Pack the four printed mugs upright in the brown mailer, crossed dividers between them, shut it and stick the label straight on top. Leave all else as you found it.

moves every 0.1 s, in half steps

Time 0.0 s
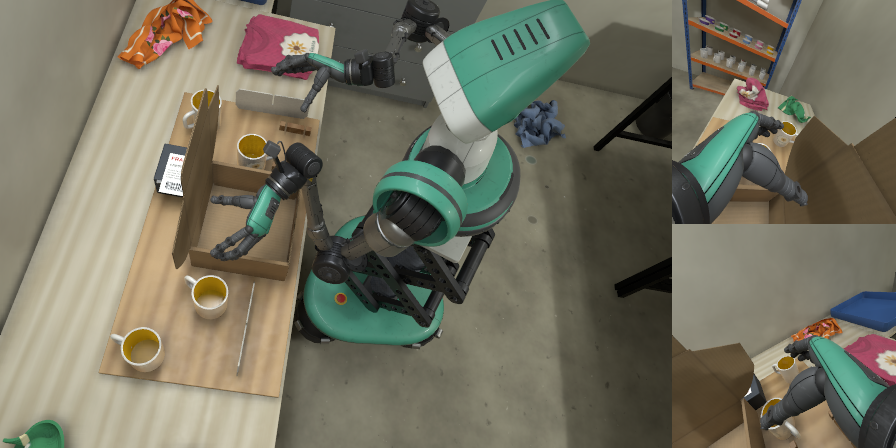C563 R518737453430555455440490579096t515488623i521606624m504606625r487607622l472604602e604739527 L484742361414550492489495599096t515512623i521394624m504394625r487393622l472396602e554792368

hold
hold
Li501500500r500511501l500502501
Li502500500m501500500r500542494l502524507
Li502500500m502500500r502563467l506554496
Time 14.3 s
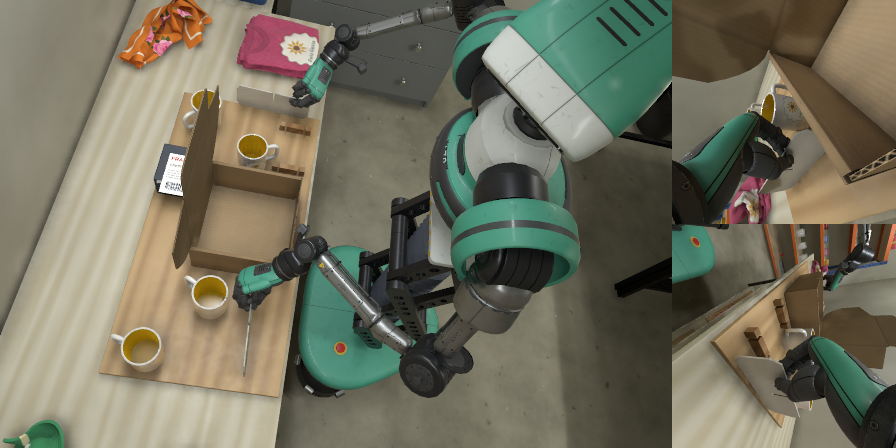C563 R526787486436577505494502400000t515541624i524554625m507553626r490540559l479539554e623700500 L506787335496587451599499489000t515461624i524448625m506449625r490460559l479460553e590737294

L500496500500502500500
L499476502499506498500
Rr499501499l500501499 L499448504499512498500r500499499l500499498
L499418511501516496500e484484477
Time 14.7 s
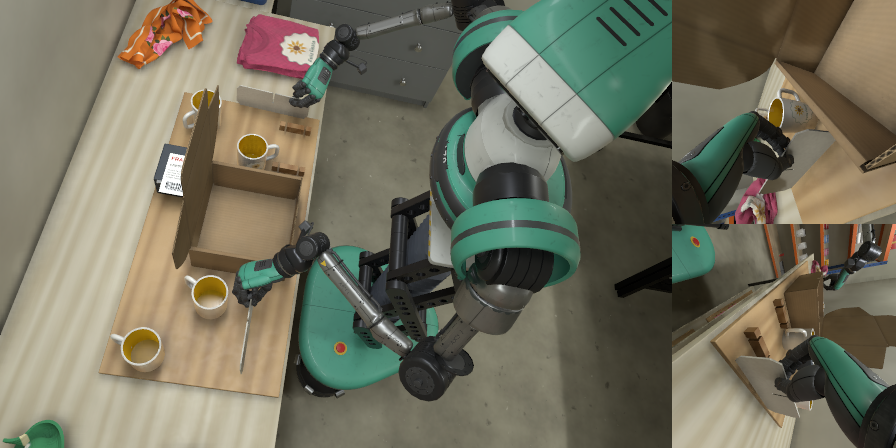C563 R526787486436577505494502400000t515541624i524554625m507553626r490541557l479540552e623700500 L505780336493587451599498483000t515461624i524448625m506449625r490459557l478459551e590736293

R500496500 L500400515500520494500e474482478
R501476496491502498500r500501499l500501499e508498500 L498390517500520492500r499499499
R501450489480504493500e515492502 L499388519501520489500
R501422481471506491500e521486503 L497386521501520489500
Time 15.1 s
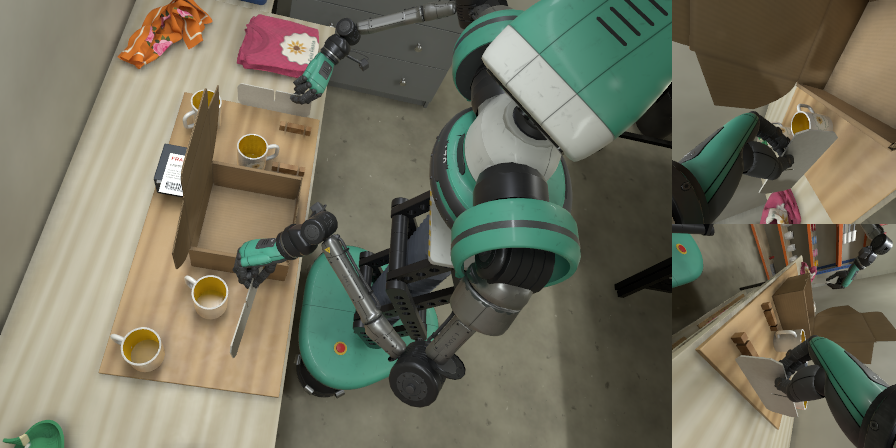C563 R526780485438579499492492401000t515541624i524554625m507553626r490542556l478542551e624699501 L505757340491588453594492468000t515461624i524448625m506449625r490458556l478458551e583733290

R502402475464510489500e529486501 L497388521501522489500
R505394470460510490500e535486499 L497388521501522489500
R506394467460510490500e535500493 L500390523501522487500
R504394466460510490500e535504491 L500390523501524487500
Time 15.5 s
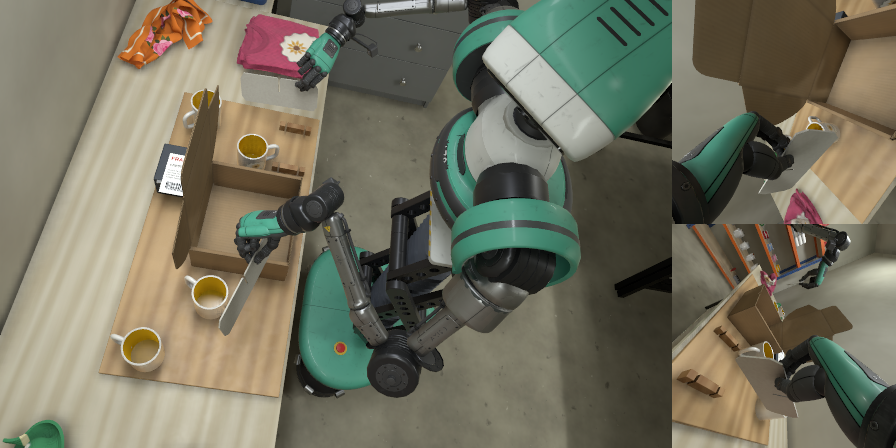C563 R527758478444581481483466407000t515541624i524554625m507553626r490542556l478542551e631697500 L504734345491589455587485453000t515461624i524448625m506449625r490458556l478458551e571729293

R504394466460512490500e533514485 L500388525503524489500
R504396466460510490500 L499390527503526489500e419448521
R505396466460510490500e527518485 L499390529505526488500e409410484
R505396464460510490500e524526481 L501392529505528488500e416390470
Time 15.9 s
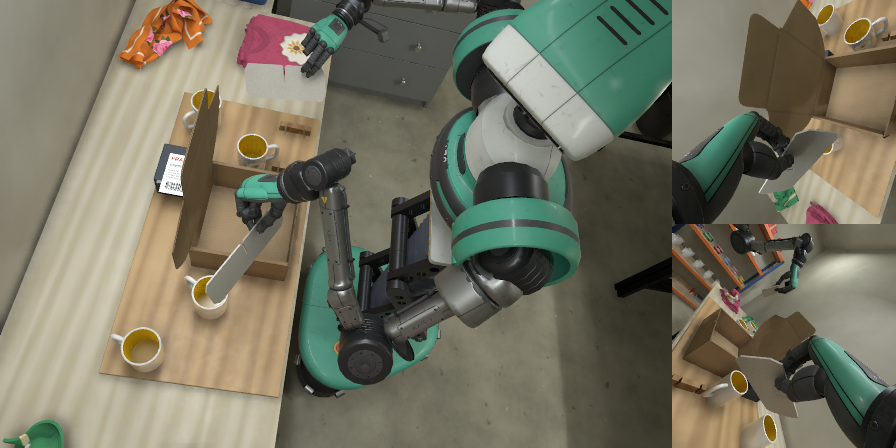C563 R528736470448577463472443422000t515541624i524554625m507553626r490542556l478542551e638698498 L504710351489591460575480436000t515461624i524448625m506449625r490458556l478458551e554718297

R505398464458508488500e519532478 L503392528508532490500e431396481
R505396464458508488500e513532480 L505392534512538491500e446404491
R505398464457506486500e508536477 L508396539514544490500e457408493
R505398464457504484500e502538477 L513408548519552493500e472420489
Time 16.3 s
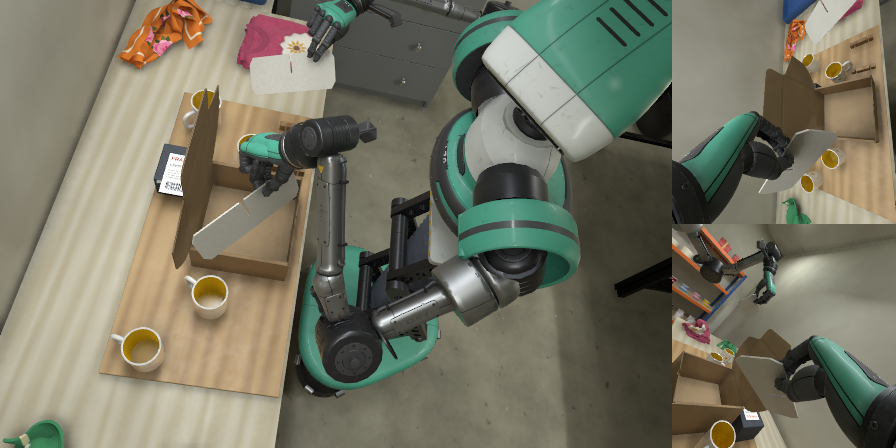C563 R530714461452567443462426444000t515541624i524554625m507553626r490542556l478542551e641705494 L506688359485594470551482416000t515461624i524448625m506449625r490458556l478458551e541696294

R504400462454502483500e497534480 L519430557524560498500e488442485
R503400462452502482500e489538480 L524478562528562505500e508496481
R504402460449498480500e479546476 L529528563533560514500
R501406456446492475500t503519492m499489493r500501499e468552473 L529570556530550521500
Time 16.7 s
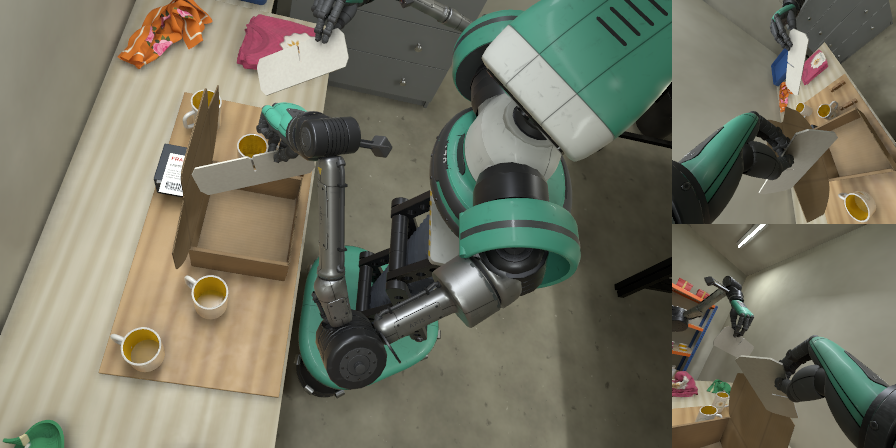C563 R531693452461549422451417472000t515541624i524554625m507553626r490542556l478542551e639713489 L511686373471596499510502400000t515461624i524448625m506449625r490458556l478458551e541693291

R498414453441488470500e461554469 L527594547527538524500
R496434452436484469500e461556461 L525606541523528525500
R491460451436480467500e465558453 L524608537519522526500
R483494444436478467500e472558441 L526606537517520527500
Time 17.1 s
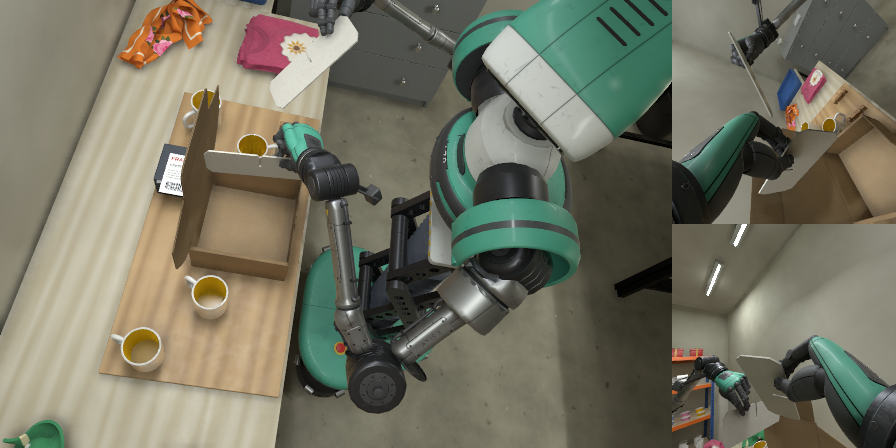C563 R530680441480516403434425501000t516540624i524554625m509552625r490543556l478542551e630724482 L516708383456588520488517402000t515461624i524448625m506449625r490458556l478458551e555711284

R478524438436480467500e480562425 L524606537518518528500
R472554433440482468500e490562407 L522606538518518528500
R468576432445486471500 L520602538517518527500
R466586432452488473500 L513572540514516523500
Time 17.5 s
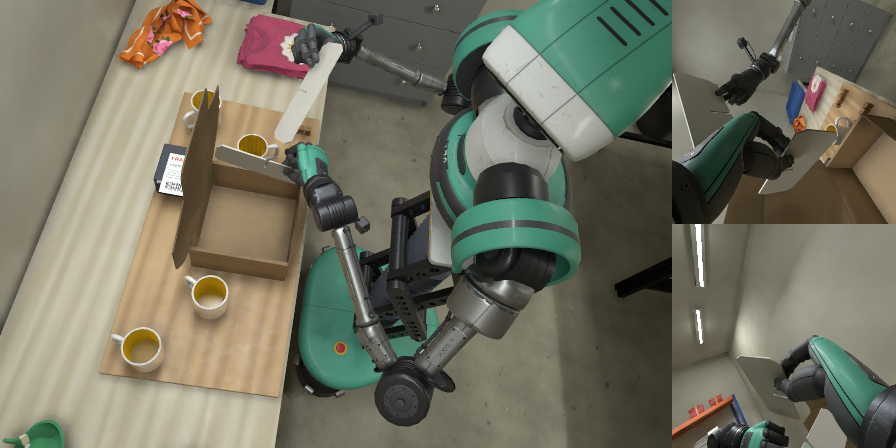C563 R524691426492476403418447520000t516540624i524554625m509552625r490543556l478542551e627737463 L520729391444574537471525407000t515461624i524448625m506449625r490458556l478458551e572721280

R465592437458492474500 L506540540511514518500
R466594443463494477500e499522426 L503514526507508511500
R469592446468496479500e496516439 L501504510
R478578454473496482500e496512452
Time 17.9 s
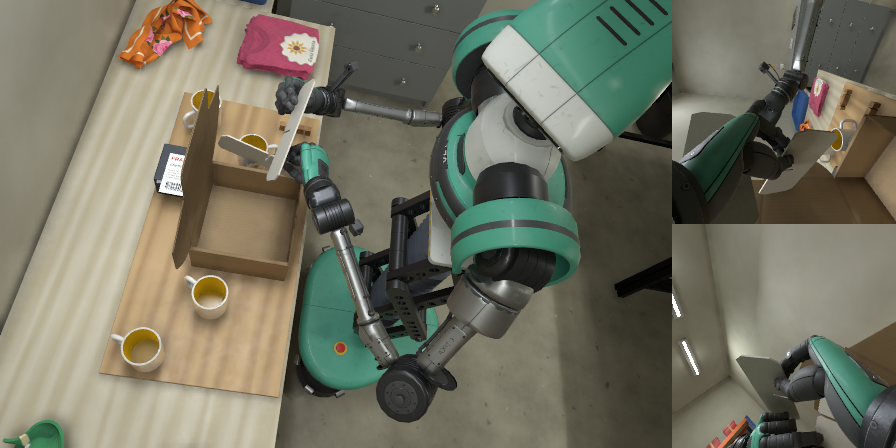C563 R517709414491452413410468528000t516540624i524554625m509552625r490543556l478542551e627742447 L520732396441569543465526410000t515461624i524448625m506449625r490458556l478458551e574723282

R483558467480498487500
R492532484490500492500
hold
R501502502
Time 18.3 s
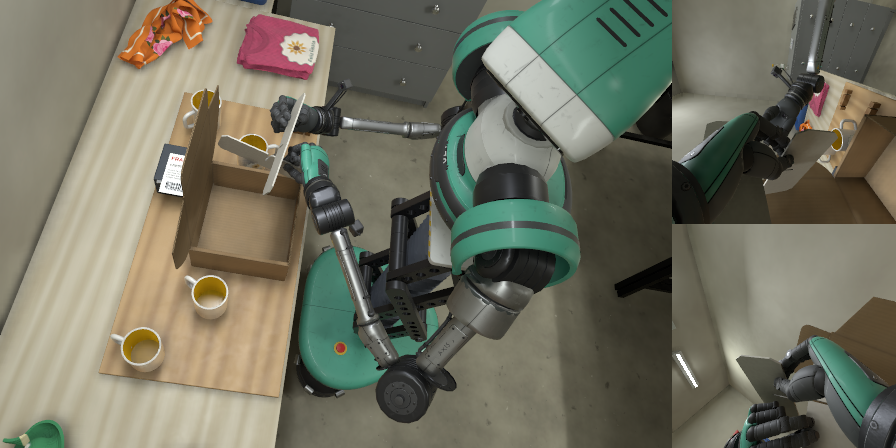C563 R516715411489446416408474529000t516540624i524554625m509552625r490543556l478542551e626743441 L520732396441569543465527410000t515461624i524448625m506449625r490458556l478458551e574724282

hold
hold
Ri498491497m497488494
R496504499496500501500
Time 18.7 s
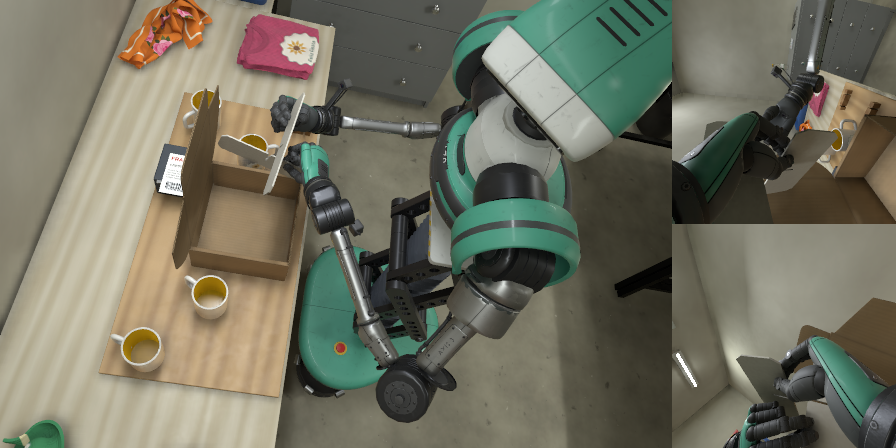C563 R516715411489446416408474529000t517540624i524554626m509552625r490543556l478542551e626743441 L520732396441569543465526410000t515461624i524448625m506449625r490458556l478458551e574723282

R487516497489500505500
R481526499487500505500 Lt501482493r500499500
R484530502491500504500
R489530505
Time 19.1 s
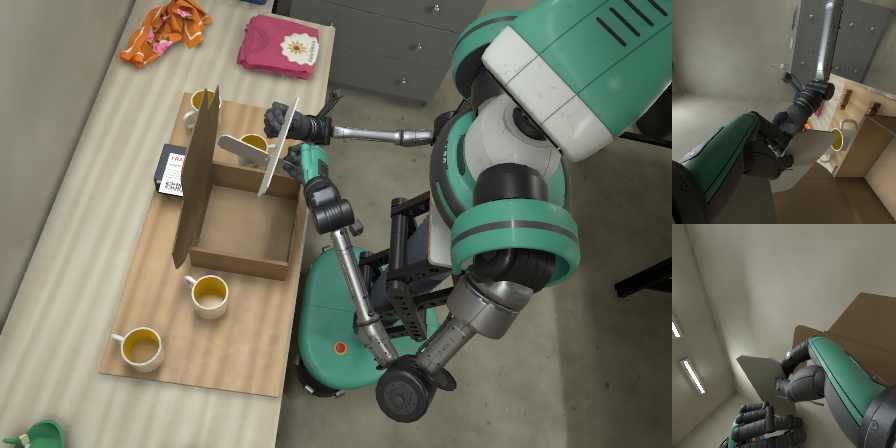C563 R513720411490440421409473531000t517540624i524554626m509552625r490543556l478542551e621744437 L520732396441569543465526410000t515461624i524448625m506449625r490457556l478458551e574723282

R494526508498500501500
R494528510
R494532510
R492538510
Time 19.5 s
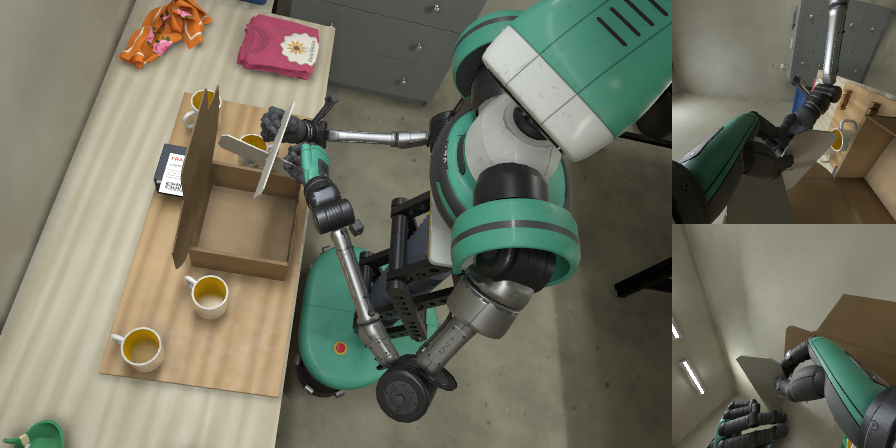C563 R511727413491439421409473531000t517540624i524554626m509552625r490543556l478542551e618744436 L520732396441569543465526410000t515461624i524448625m506449625r490457556l478458551e574723282

R491544513
R489546515
R491546515e474498511
R491544513
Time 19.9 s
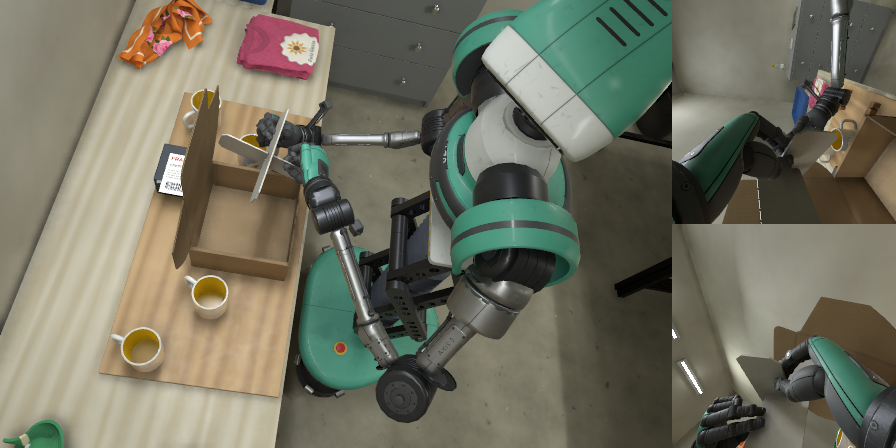C563 R509737416491439421409473531000t517540624i524554626m509552625r490543556l478542551e613744437 L520732396441569543465527410000t515461624i524448625m506449625r490457556l478458551e574723282

R493542512
R494532510
R497516505
hold
